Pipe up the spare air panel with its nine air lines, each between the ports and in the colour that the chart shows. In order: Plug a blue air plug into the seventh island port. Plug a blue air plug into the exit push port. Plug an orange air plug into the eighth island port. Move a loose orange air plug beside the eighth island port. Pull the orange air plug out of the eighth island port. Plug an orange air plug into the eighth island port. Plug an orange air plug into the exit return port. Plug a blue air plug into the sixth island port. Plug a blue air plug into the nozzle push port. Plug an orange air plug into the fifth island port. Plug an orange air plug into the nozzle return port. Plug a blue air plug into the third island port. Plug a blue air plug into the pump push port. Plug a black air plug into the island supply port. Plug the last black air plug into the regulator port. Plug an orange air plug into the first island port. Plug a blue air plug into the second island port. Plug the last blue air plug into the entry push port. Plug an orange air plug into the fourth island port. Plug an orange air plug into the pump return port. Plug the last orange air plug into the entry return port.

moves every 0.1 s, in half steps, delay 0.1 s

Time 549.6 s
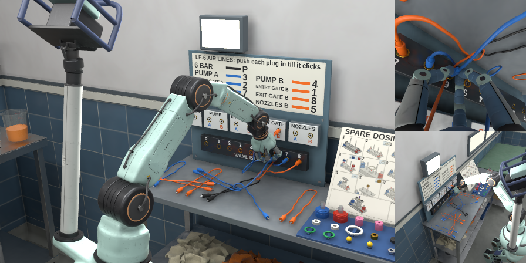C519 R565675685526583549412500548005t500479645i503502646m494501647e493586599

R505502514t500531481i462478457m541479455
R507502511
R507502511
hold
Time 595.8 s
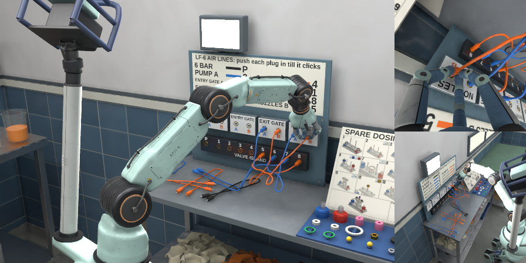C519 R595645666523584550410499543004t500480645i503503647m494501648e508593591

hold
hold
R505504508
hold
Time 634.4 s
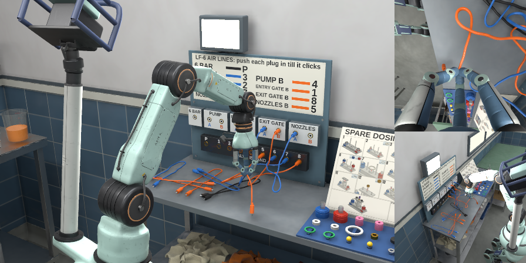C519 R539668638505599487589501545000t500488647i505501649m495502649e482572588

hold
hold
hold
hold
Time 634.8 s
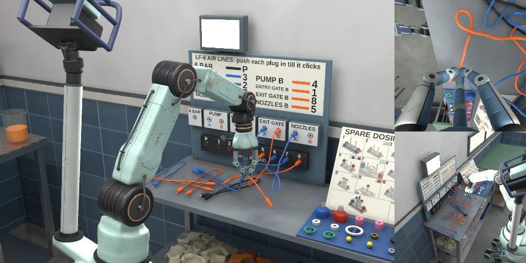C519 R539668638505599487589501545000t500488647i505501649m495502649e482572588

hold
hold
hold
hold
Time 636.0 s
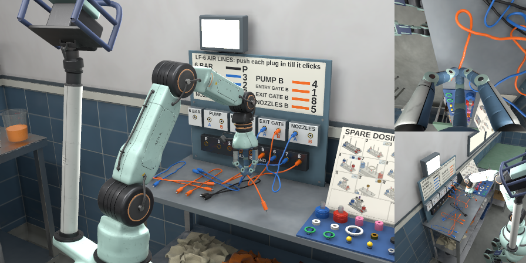C519 R539668638505599487589501545000t500488647i505501649m495502649e482572588

hold
hold
hold
hold
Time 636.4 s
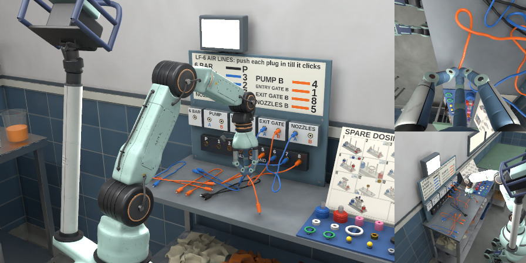C519 R539668638505599487589501545000t500488647i505501649m495502649e482572588

hold
hold
hold
hold
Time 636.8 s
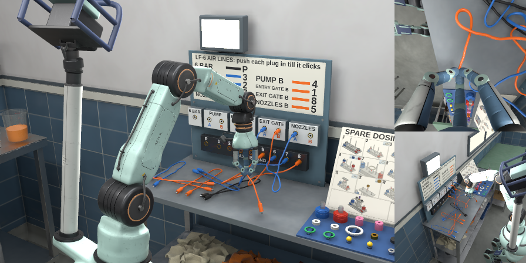C519 R539668638505599487589501545000t500488647i505501649m495502649e482572588

hold
hold
hold
hold
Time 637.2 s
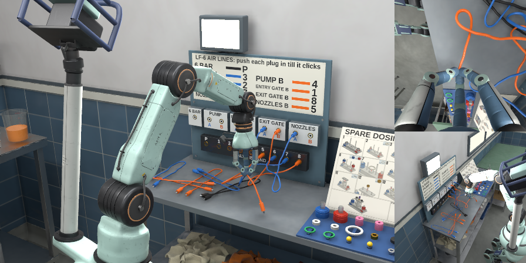C519 R539668638505599487589501545000t500488647i505501649m495502649e482572588

hold
hold
hold
hold
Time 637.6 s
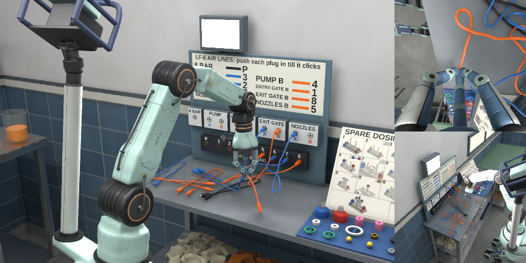C519 R539668638505599487589501545000t500488647i505501649m495502649e482572588

hold
hold
hold
hold
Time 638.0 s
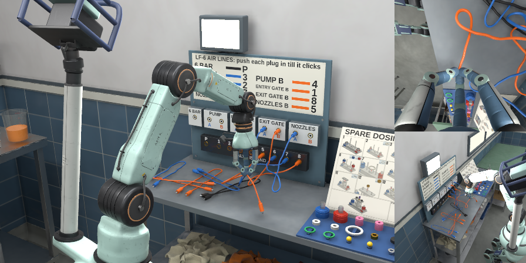C519 R539668638505599487589501545000t500488647i505501649m495502649e482572588

hold
R504514496
R507530493500500498500
R509542493
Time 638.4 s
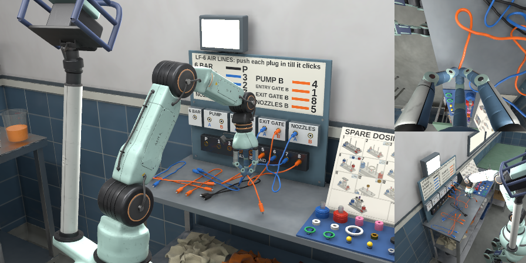C519 R539670637506599487589501545000t500488647i505501649m495502649e483573589

R510548497
R508552501
R505554506
R503552512502498498500
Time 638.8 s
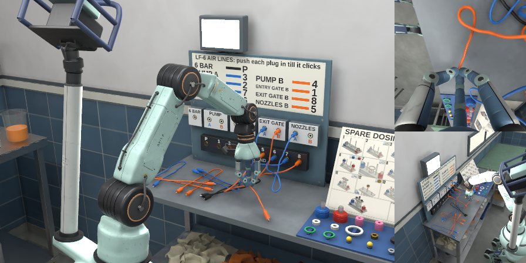C519 R541681637506599487589500545000t500488647i505501649m495502649e486577592

R502552518
R500550522500500500500
R500546522
R498536518
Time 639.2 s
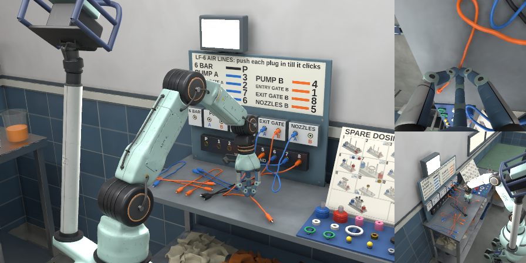C519 R542692641507599487589500545000t500488647i505501649m495502649e490582598

R495524513
R495512507
R498504502
hold
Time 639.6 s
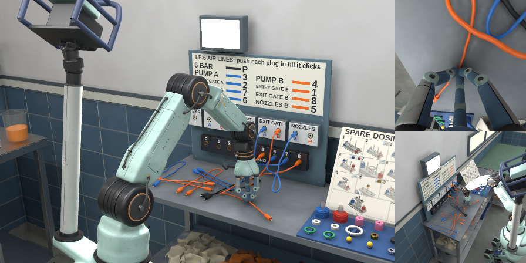C519 R541697644507599487589500545000t500488647i505501649m495502649e491584599

hold
R500500500t500496499i503503500m497503500
hold
Rt500496499
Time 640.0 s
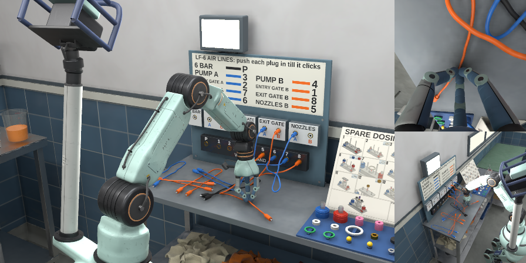C519 R541697644507599487589500545001t500487647i506502649m494503649e491584599

Rt500495499i502503500m497502500
Rt500495499i501501499m499501499
Rt500495499i500501499
Rt500493500i499500498m501499498
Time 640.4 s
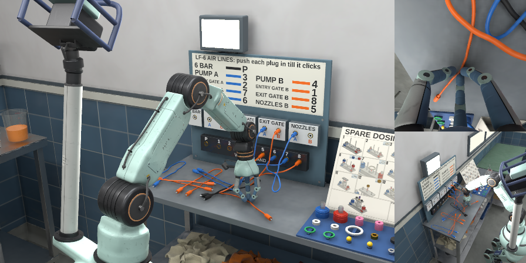C519 R541697644507599487589500545009t500482646i508504648m491505649e491584599

Rt500492501i498499498m502499498
Rt500491501i498498498
Rt500492501
Ri498499499
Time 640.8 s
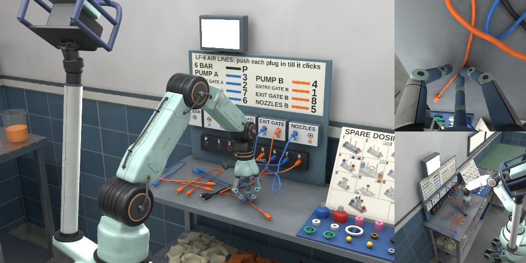C519 R541697644507599487589500545014t500472646i507504646m493504647e491584599

hold
R500498500
R502488500498500498500
R504474496494500497500
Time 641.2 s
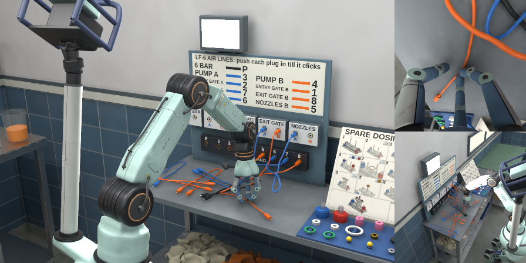C519 R541696644507599487589500545016t500468647i507503646m492504647e491584599

R512464479485500491500
R522462460476502486500
R531470445474504485500
R536482436474506483500
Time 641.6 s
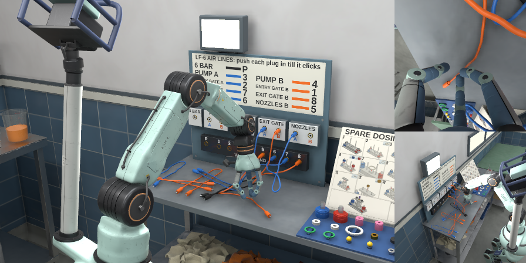C519 R544690639512597477589499545016t500468647i507503646m492504647e489582598

R537492430472506481500
R535502428472504483500
R531512432474504485500
R524520441479504488500
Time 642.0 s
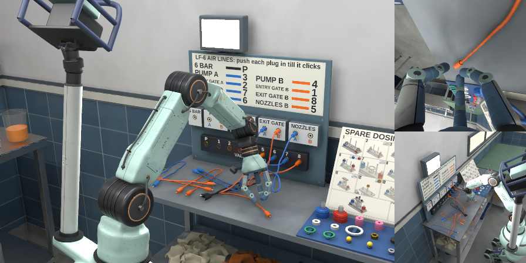C519 R553687622524587457591496542016t500468647i507503646m492504647e491583598

R516522462487502491500
R506520483
R502512496
hold
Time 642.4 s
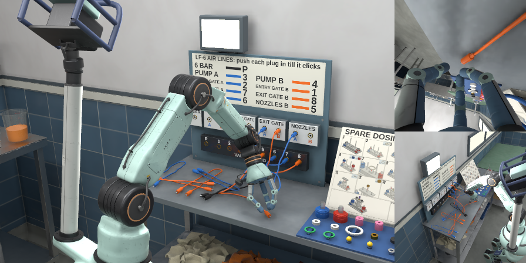C519 R555692614527582450591494541016t500468647i507503646m492504647e493585599

hold
hold
R501502512500506500500
R502504524500514500500
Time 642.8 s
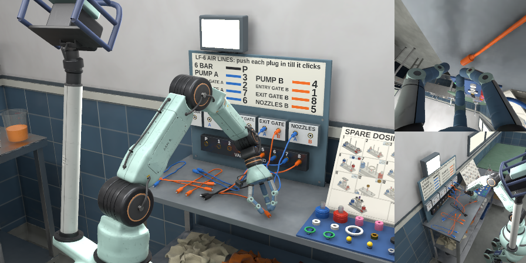C519 R556692615527582449591494540016t500468647i507503646m492504647e493585599

R503504528500518502500
R505504526500516502500
R502510516500510500500
R500516504
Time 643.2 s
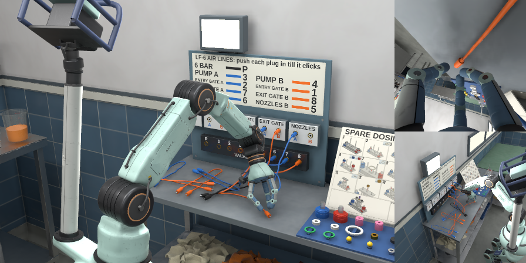C519 R556693620520582446596495529016t500468647i507503646m492504647e496591603

R498518500
R498520498
R498522500
R498522500
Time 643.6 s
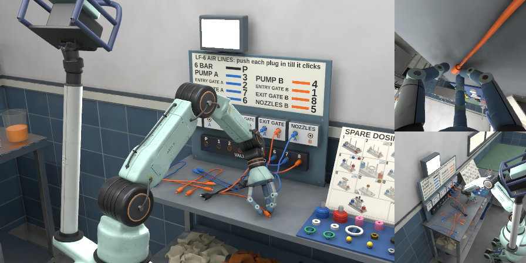C519 R556697620520582446596495529016t500468647i507503646m492504647e497593604

hold
R500510500
Ri499499499
hold
hold
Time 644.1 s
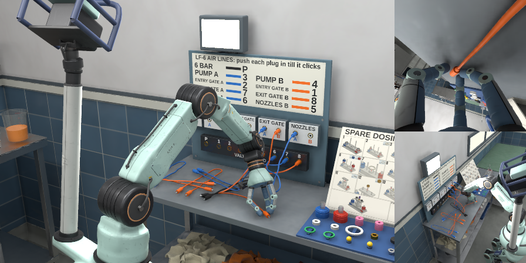C519 R556698620520582446596496529015t500469646i505503645m492504647e497594605

Rt500499501
hold
Rt500503501i498499501m505498500
hold
hold
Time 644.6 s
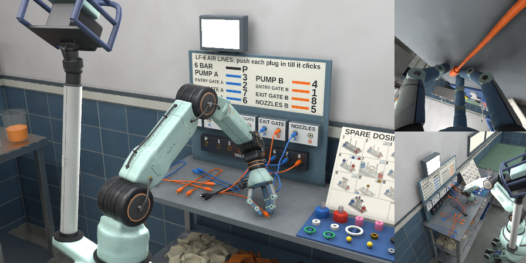C519 R555698620520582446596496529014t500470646i505503646m492504647e497594605

Rt500505500
hold
R504512500t500505500
Rt500505500
Rt500505500
Rt500506500
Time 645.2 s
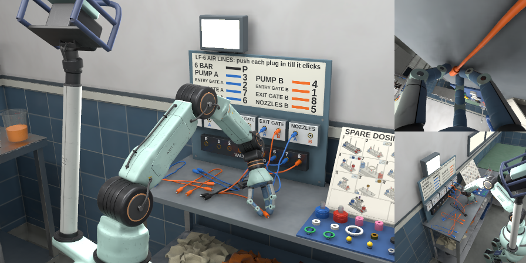C519 R555698620519582446596496529011t500473647i505503647m492503649e497594605

Rt500506500
Rt500506500
Rt500508497i491495494m513493492
Rt500521490i475486480m529484477
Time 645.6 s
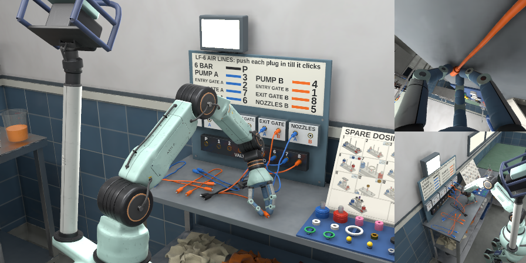C519 R555698620519582446596496528009t500475647i505503647m492503649e497594605

R504512500t500532481i464479463m540478460
R502510500t500533479i462479458m541478455
hold
R500508500t500531481
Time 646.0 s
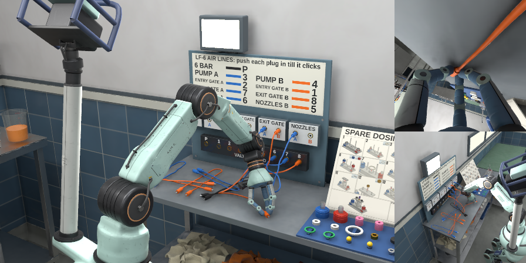C519 R555698620520582446596496529004t500479645i503502646m494501647e497594605

hold
hold
hold
hold
R500488500500500500500
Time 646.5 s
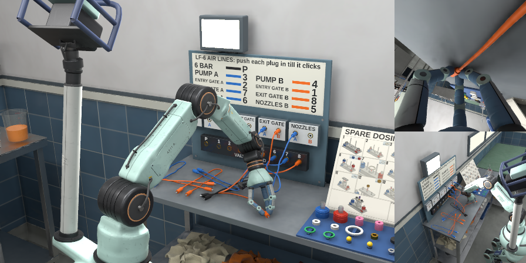C519 R555698620520582446596495529004t500480645i503502646m494501647e497593605

R500466500500498502500
R506432497500494502500t500528484i465479463m539480459
R511410493498486502500t500523488i470482471m535482468
R517400488498468502500t500521489i472483474m533483471
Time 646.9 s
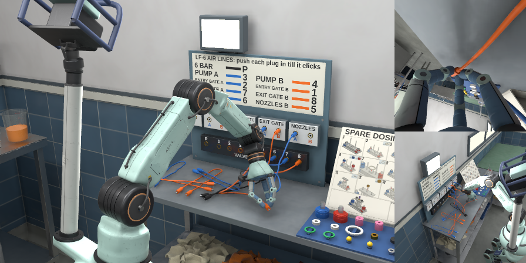C519 R556688620521582447595496532004t500480645i503502646m494501647e495589602

R521406486498450502500
R521418486496436500500
R519428488496428500500
R513432491498424502500
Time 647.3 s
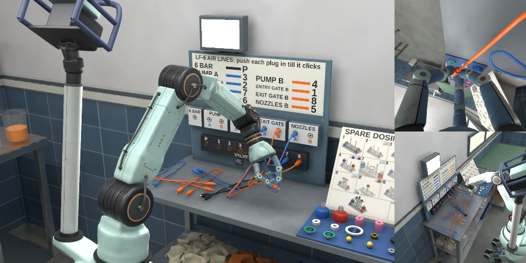C519 R561667617543581461569499572004t500479645i503503646m494501647e483573588

R511436493498424502500t500525487i469481469m536482466
R515444505498428502500t500528484i466479464m539480460
R520448516498430502500t500530482i463478459m541479455
R523454526498434500500t500528484i465479463m540480459
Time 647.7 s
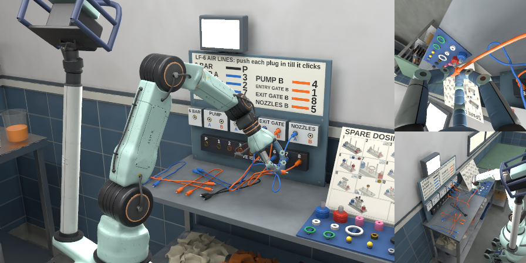C519 R564656618555582484528500596004t500479645i503502646m494501647e475565578

R525458530500438500500t500523488i470482471m535483468
R527466531500442502500t500521489i472483474m533483471
R525474530498446502500t500524487i469481469m536482466
R525480530500450500500t500521489i472483474m533483471
